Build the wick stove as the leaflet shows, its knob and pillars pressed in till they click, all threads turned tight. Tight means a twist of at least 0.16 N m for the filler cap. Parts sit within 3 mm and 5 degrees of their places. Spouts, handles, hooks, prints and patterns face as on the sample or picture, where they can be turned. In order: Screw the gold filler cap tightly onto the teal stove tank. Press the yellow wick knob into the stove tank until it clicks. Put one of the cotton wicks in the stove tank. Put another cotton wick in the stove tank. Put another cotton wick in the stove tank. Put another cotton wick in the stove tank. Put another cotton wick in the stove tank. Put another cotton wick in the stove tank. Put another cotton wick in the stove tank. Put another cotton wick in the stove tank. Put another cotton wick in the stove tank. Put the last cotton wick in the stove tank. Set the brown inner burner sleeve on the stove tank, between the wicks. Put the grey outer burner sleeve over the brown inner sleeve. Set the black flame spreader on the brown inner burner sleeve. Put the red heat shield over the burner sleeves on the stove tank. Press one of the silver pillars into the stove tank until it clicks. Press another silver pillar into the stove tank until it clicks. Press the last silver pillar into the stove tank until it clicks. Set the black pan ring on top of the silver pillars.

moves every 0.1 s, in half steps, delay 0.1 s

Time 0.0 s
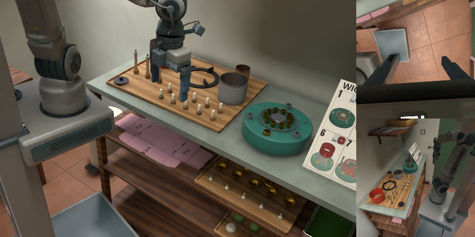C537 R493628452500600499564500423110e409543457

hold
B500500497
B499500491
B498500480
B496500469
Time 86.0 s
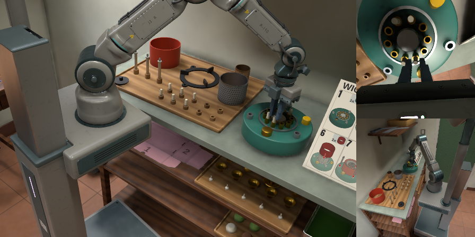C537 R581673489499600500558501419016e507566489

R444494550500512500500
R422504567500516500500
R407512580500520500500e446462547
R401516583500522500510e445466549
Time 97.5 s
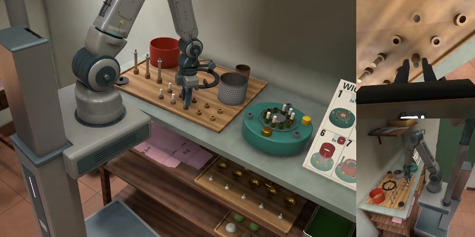C537 R508692532498600500528500404026e478551516

R500500500
hold
hold
R500500500500500500497
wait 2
R500474500
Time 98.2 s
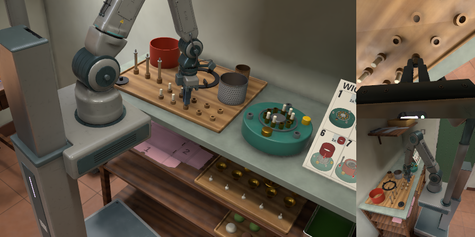C537 R508692532498600500528500404009e479551516

R504450498
R518448490
R540460480500502500500
R576468467500504500500
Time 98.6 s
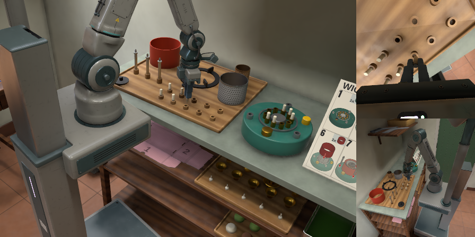C537 R511684531498600500528500404009e473547512

R601470456
R616470447500504500500
R623472444
R624472442500504500500
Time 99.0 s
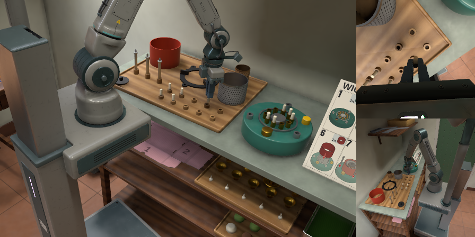C537 R532677522498600500525501403009e479548506

R623474443500504500500
R625474445499504497500
R622474445499504497500
R613480449
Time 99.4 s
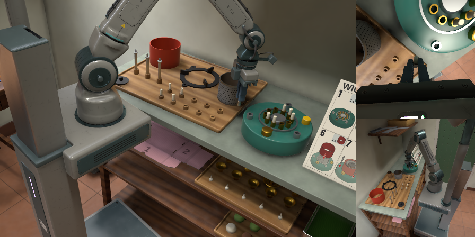C537 R558672510498600501523501403009e490554502

R598486454500502500500
R570498470500502500500
R541506483
R518506494
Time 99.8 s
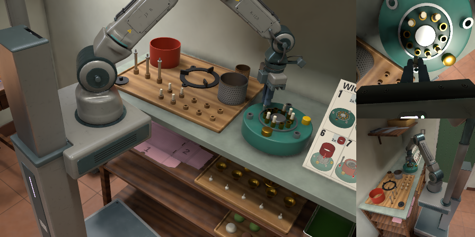C537 R576670502498600501521501402009e502562499

R505502499
hold
hold
R500502500
R498508499
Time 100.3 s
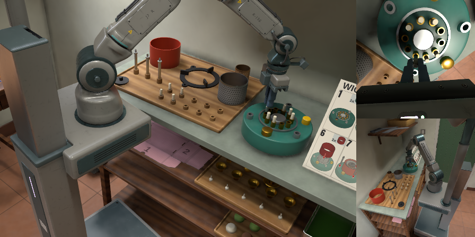C537 R578671502498600501521501402009e503564498

R497512501
R499512502
R500512500
R500512500
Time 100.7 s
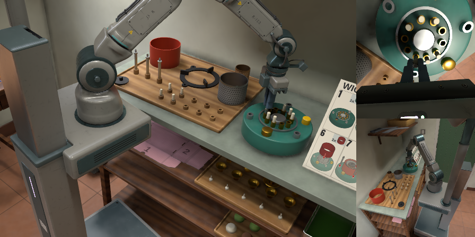C537 R577673502498600501521501402009e504564498

R500512500
R500512500
R500514500
R499516502
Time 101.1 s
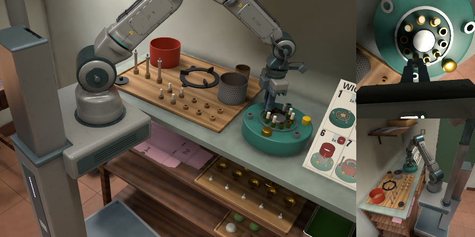C537 R578675502499600501521501402009e505565499

R499516502
R499516502
R500516500
R500514500
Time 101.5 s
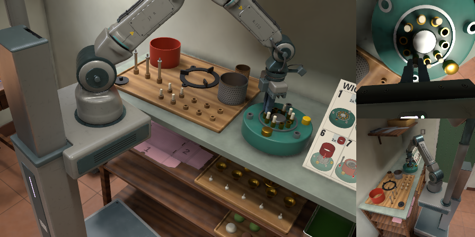C537 R577677502499600501521501402009e506566499

hold
hold
R499504502500500500507
R500502500
R500500500
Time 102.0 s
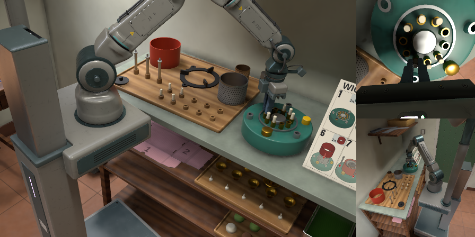C537 R577678502499600501521501402017e506567499

R498492499
R498472499
R496456502
R483458513
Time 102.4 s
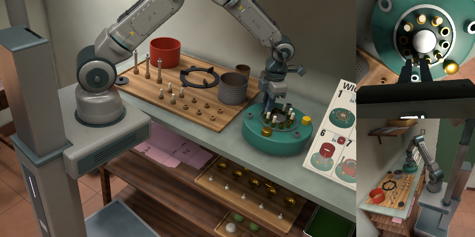C537 R577676502499600501521501402016e505565499

R463476527500498500500
R437494546500494500500
R411506563500492500500
R396512575500492500500
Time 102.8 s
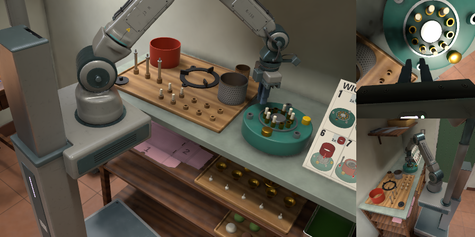C537 R570670507499600501523501403016e498559500

R391516579500492500510
R389518580500492500500
R389520580500492500500
R389518580500490500500
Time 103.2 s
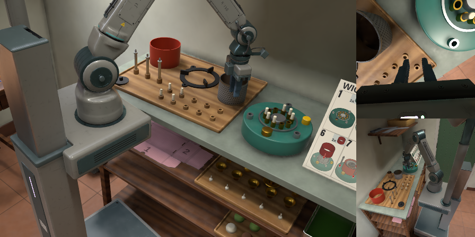C537 R548673523499600500528501404026e486552506

R389518580500490500500
R389518580500492500500
R389520580500492500500
R398522572500492500500
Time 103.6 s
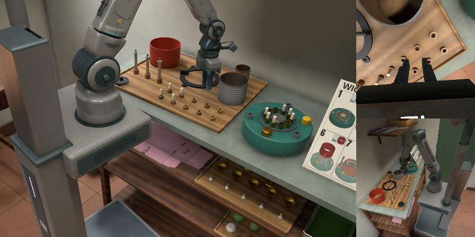C537 R524677539500600500534500406026e475548512

R413522562500492500500
R441522544
R466520526502496501500
R487512511
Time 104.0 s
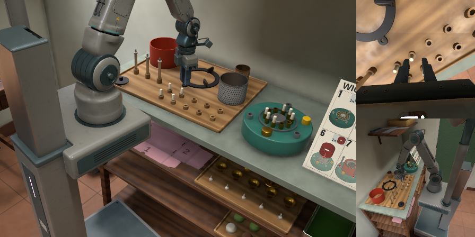C537 R506681552501600499539499408026e468548519

hold
hold
hold
hold
R501508498
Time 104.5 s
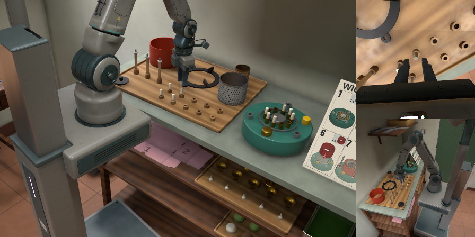C537 R504683553500600500540500408026e469549520

R501518498499500502500
R501532498
R500540500499500502500
R498536499499500502500
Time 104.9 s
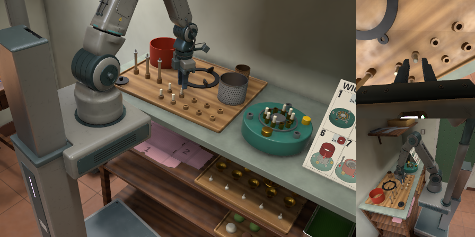C537 R505688553499600499540500408026e471551523

R500526500
hold
R500504500
hold
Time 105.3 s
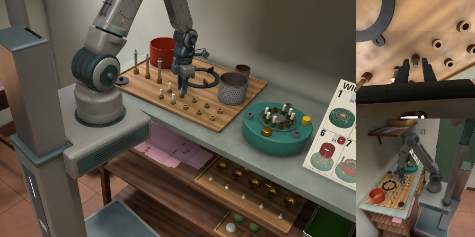C537 R505692553499600499540500408026e475554526

R500500500500500500481
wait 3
R501500498500500500497
hold
R500500500
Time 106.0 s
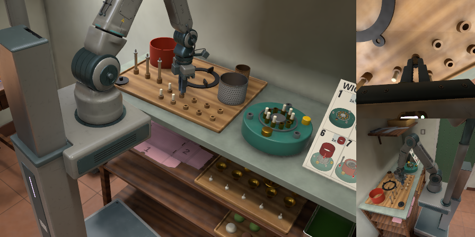C537 R505692553499600499540500408010e475554526

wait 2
R500474500
R502450497
R515448490
R533464480
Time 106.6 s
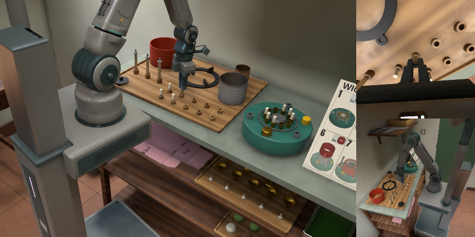C537 R505687553499600499540500408010e472551523

R565474467
R586476454
R601476444
R610478442
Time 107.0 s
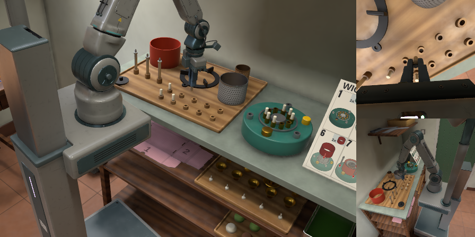C537 R517681547499600499540500408010e474550517

R613480440
R612480439
R612480439
R611480441
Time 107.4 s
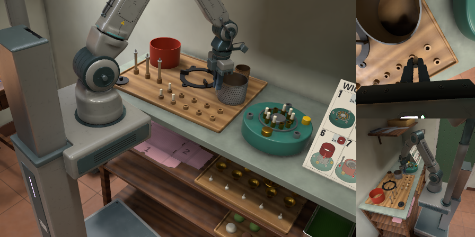C537 R540676534498600500540501408010e484552510

R611480441
R611478441
R611480441499502497500
R608482441
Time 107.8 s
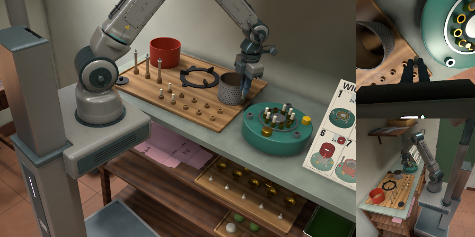C537 R563672522498600500540501408010e496559505

R599486448
R582492456
R555502470
R534508483
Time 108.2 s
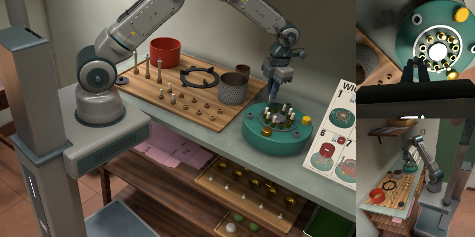C537 R584670511499600500540501408010e507568501

R514506492
R504504498
hold
hold
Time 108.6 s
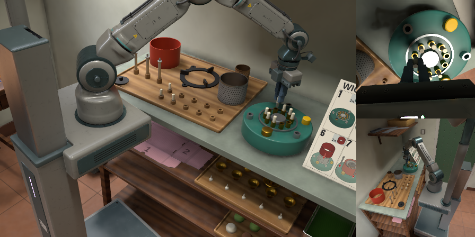C537 R588671509499600500540501408010e510571500

R499502502
R498506503
R498508503
R500510504
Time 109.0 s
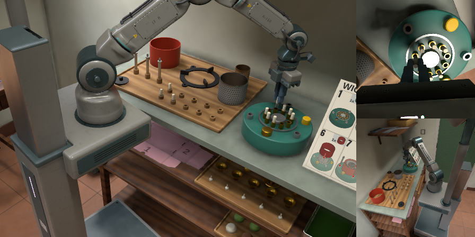C537 R588671509499600500540500408010e510571500

R501512503
R500512500
R500512500
R499514502
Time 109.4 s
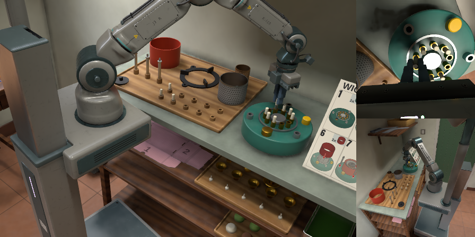C537 R588674510499600500540500408010e510572500

R499514502
R499514502
R499514502
R499516502
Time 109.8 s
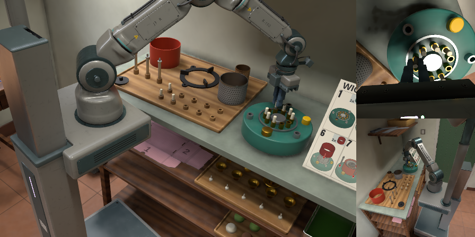C537 R588676509499600500540500408010e511573501

R499516502
R499514502
R499510502
hold
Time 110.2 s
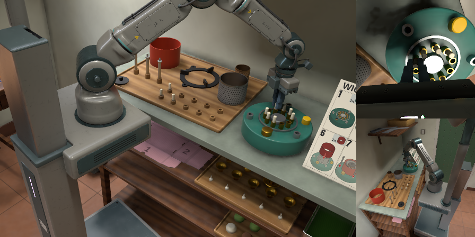C537 R588678509500600500540500408010e512574501

hold
R499504502502500501507
R499502502
hold
R500492500
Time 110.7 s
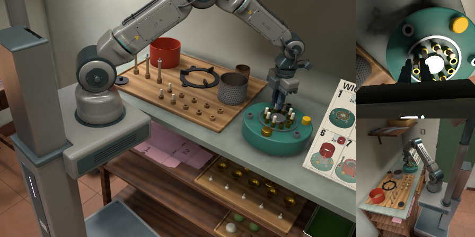C537 R588679510499600501540501408017e512574500

R498472499
R496454500
R482458506
R462476512
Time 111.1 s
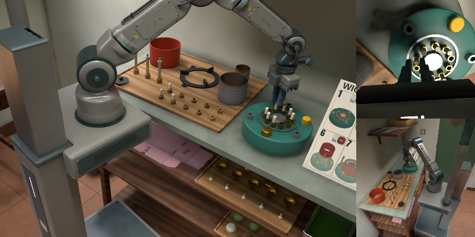C537 R587674510499600501540501408017e510571500

R432494524
R405502534
R386508538500498500500
R379512541500498500509
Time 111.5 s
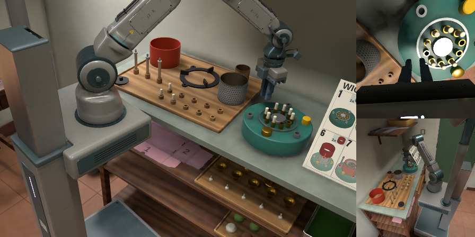C537 R574671514499600501539501408017e501562502

R376516542
R378516543
R378514543
R376514542
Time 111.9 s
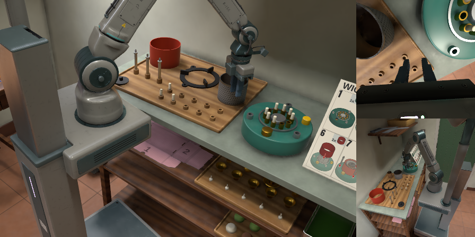C537 R549674523500600500540500408026e487552505

R376516542
R376516542
R378516543502500501500
R379516541
